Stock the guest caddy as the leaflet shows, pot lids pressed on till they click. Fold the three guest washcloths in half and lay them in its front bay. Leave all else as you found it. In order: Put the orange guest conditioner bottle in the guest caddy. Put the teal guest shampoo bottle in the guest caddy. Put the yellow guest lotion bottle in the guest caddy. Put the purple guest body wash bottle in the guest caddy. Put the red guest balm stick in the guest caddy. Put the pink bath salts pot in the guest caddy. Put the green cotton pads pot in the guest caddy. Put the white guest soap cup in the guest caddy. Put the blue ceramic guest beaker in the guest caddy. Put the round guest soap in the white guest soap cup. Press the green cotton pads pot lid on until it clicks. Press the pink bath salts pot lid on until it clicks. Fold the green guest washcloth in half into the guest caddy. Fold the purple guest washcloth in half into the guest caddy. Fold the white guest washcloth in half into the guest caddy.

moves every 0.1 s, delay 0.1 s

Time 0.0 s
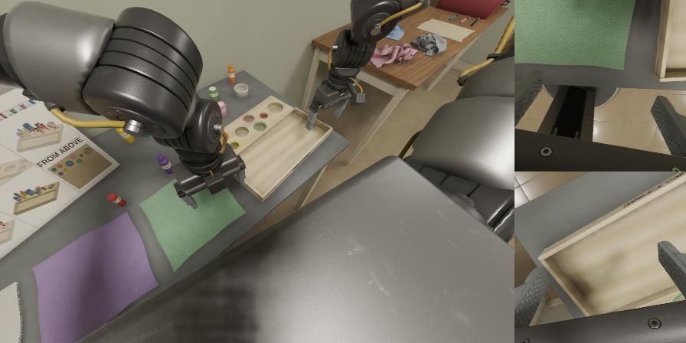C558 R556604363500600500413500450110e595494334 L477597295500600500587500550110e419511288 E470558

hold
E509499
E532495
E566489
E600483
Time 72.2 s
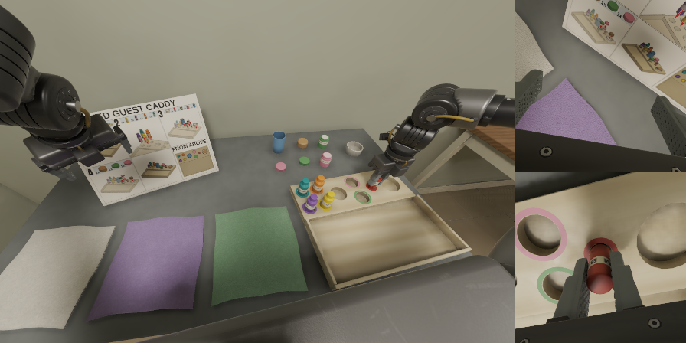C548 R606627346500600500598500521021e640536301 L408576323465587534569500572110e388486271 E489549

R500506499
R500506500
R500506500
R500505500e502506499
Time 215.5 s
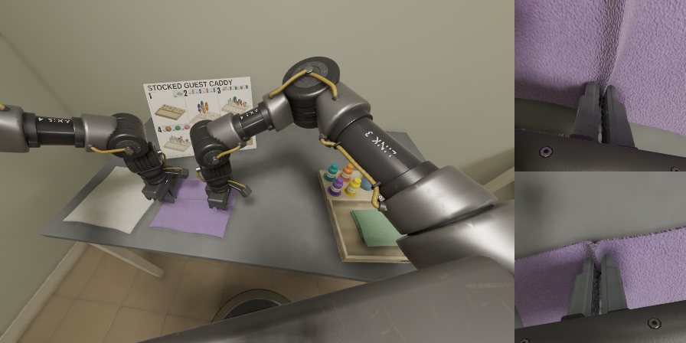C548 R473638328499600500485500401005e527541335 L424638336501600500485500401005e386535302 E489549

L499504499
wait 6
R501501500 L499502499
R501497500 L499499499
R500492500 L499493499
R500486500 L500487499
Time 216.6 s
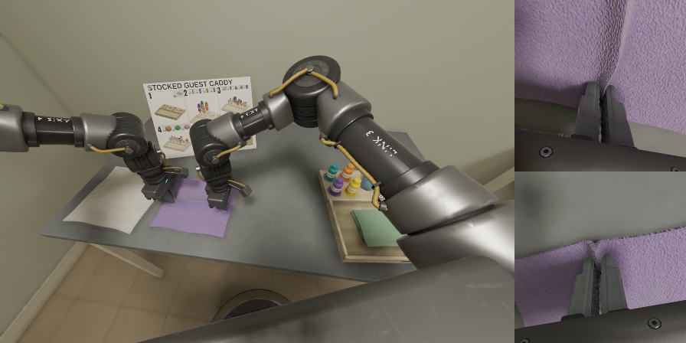C549 R473637328500600500485500401005e527540335 L424638335500600500485500401004e386534301 E489549

R500481500 L500481500500500501500
R501479500 L501478500
R501478500 L501477500
R500477500 L500478500
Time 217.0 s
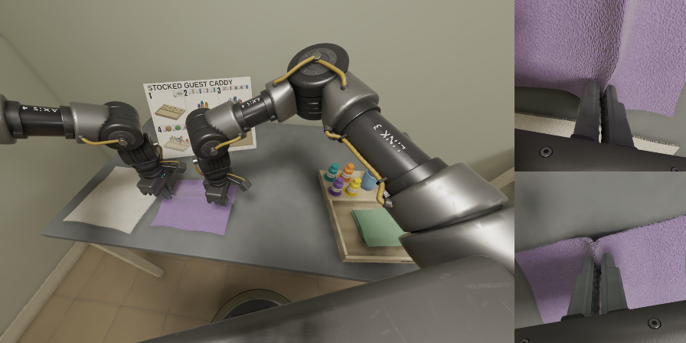C548 R473628328500600500485500401005e529534334 L424629335500600500485500401004e385528299 E489549

R500478499 L500478500
R500478499 L500477500
R500478500500501499500 L500478500e501482494
R500477501 L500478500
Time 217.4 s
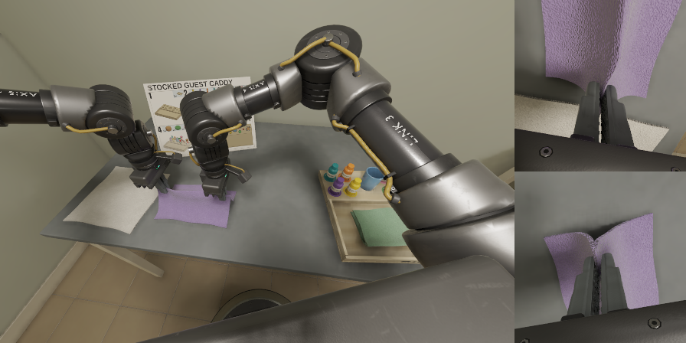C548 R473619328500600500484500401005e530528333 L424619336500600500485500401004e385522297 E489549

R500478500e502481495 L500478500
R500478499e504481495 L500477500
R500478499e503478493 L500477500
R501478500e502474490 L500478500
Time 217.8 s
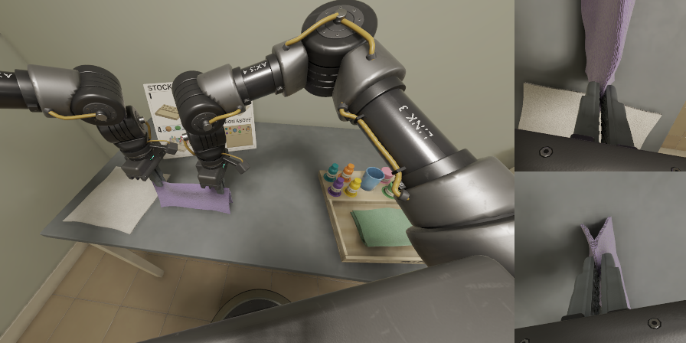C548 R473610328500600500484500401005e531520331 L424610335500600500485500401004e386516294 E489549

R501477500 L500478500500501500500
R500478500 L500478500
R500480500 L500480500
R500484500 L501484500
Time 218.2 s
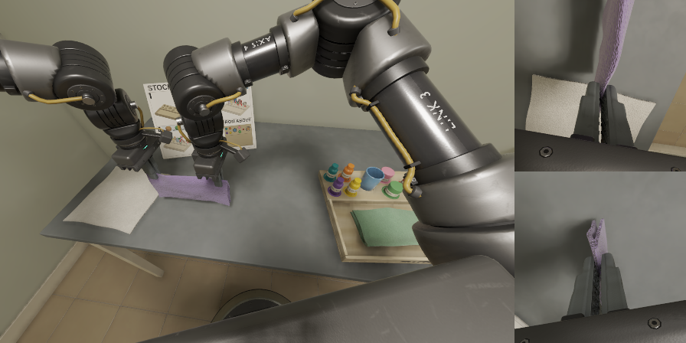C548 R473601328501600500484500401005e532512328 L424601336500600500484500401004e386510292 E489549

R500488500 L500489500
R500492500 L500492500
R500496500 L500495501
R500498500
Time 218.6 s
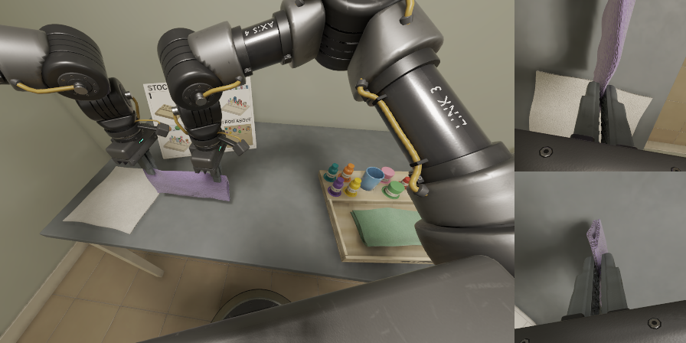C548 R473598328501600500484500401005e532510327 L424598336500600500484500401004e387508291 E489549

L500500500
hold
hold
hold
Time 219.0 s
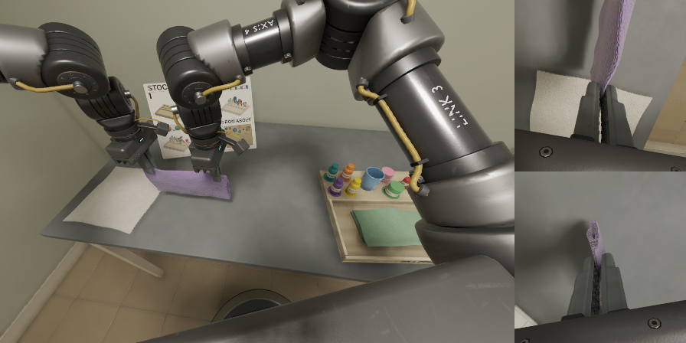C548 R473597328501600500484500401005e532510327 L424598336500600500484500401004e387508291 E489549

hold
hold
hold
hold
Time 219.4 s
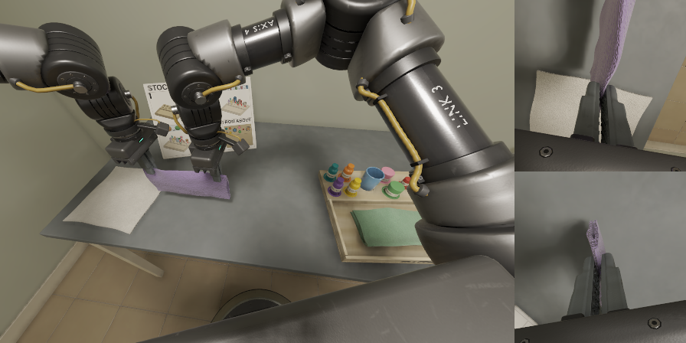C548 R473597328501600500484500401005e532510327 L424598336500600500484500401004e386508291 E489549

hold
hold
hold
B500500499
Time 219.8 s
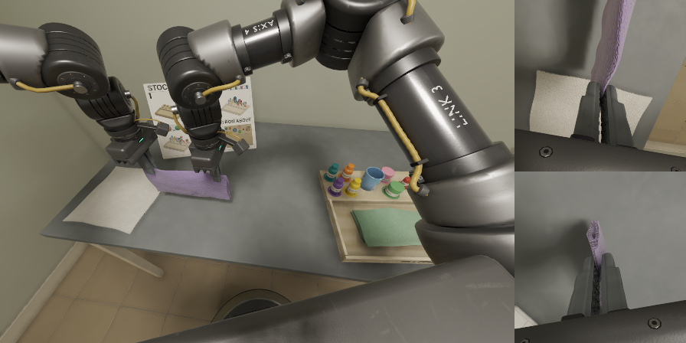C548 R473597328501600500484500401005e532510327 L424598336500600500484500401004e387508291 E489549

B500500493
B500500482
B500500469
R503500501 L502500501 B500500458
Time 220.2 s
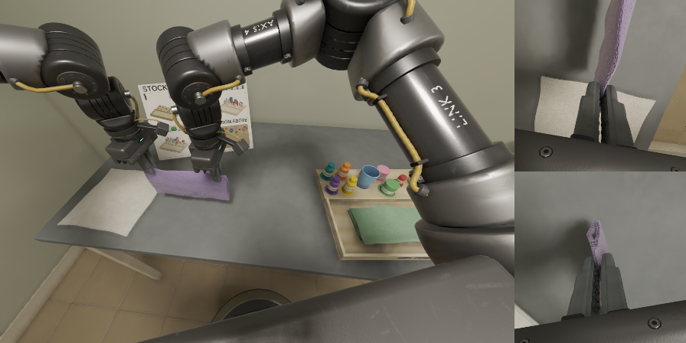C548 R473597328501600500484500401005e532510327 L424598336500600500484500401004e386508290 E489549

L503500501 B500500448
R502500500500501500500 B500500440
R501500500 B500500432
L501499500 B500500426
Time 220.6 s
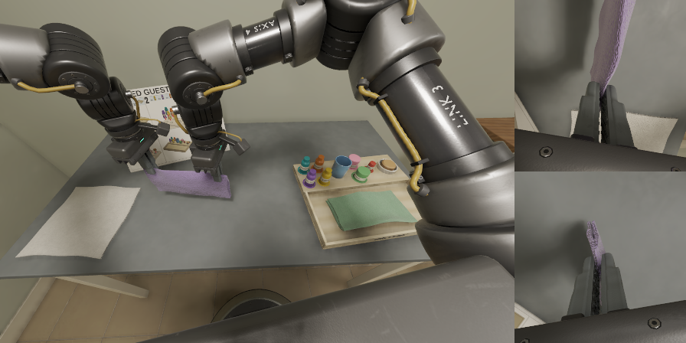C549 R474597328501600500484500401005e530510327 L424598336500600500484500401004e385509288 E489549

B500500421
L501499501500501501500 B500500419
B500500418
B500500419
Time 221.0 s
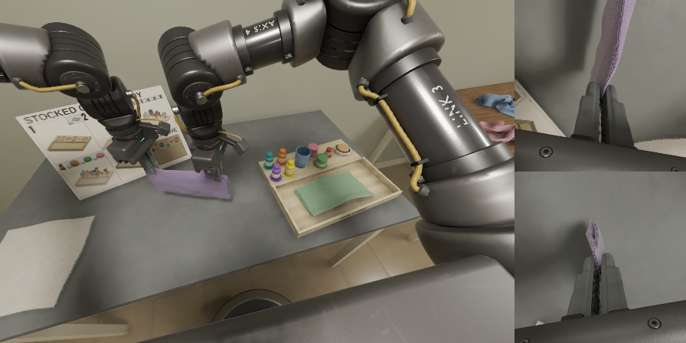C549 R474598328501600500484500401005e533510327 L425598336499600500484499401004e387508291 E489549

L500500499 B500500422
B500500426
B500500432
B500500440
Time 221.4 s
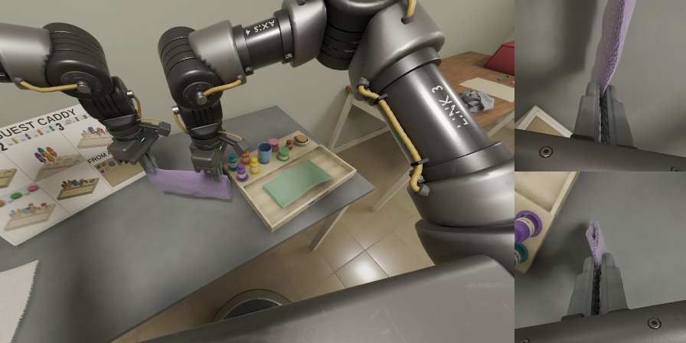C549 R474597328501600500484500401005e533510327 L425598336499600500484499401004e387508291 E489549

B500500449
B500500459
L498500498 B500500470
B500500481
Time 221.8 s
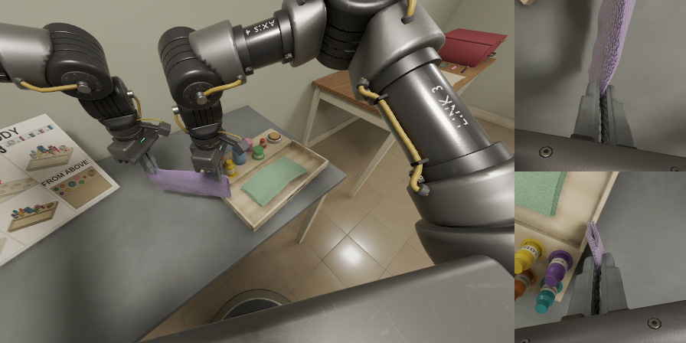C549 R473597328501600500484500401005e532510327 L424598336499600500483499401004e387508291 E489549

R499500499 L498500499500500499500
R498500499
hold
hold
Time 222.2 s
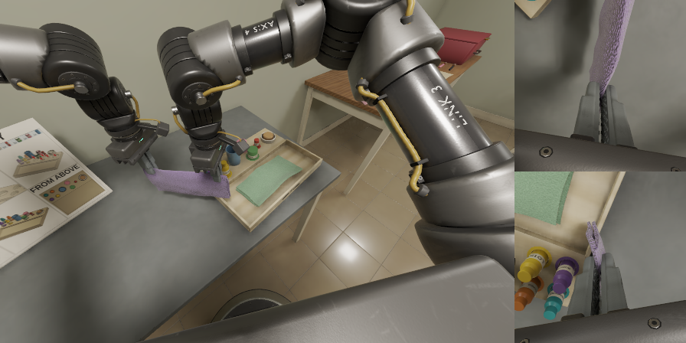C548 R473598328501600500484500401005e532510327 L424598336500600500484500401004e387509291 E489549

hold
hold
hold
hold
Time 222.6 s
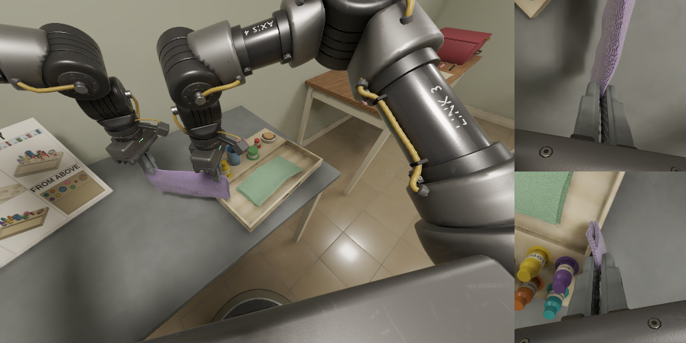C548 R473598328501600500484500401005e532510327 L424598336500600500484499401004e386509291 E489549

hold
hold
hold
hold
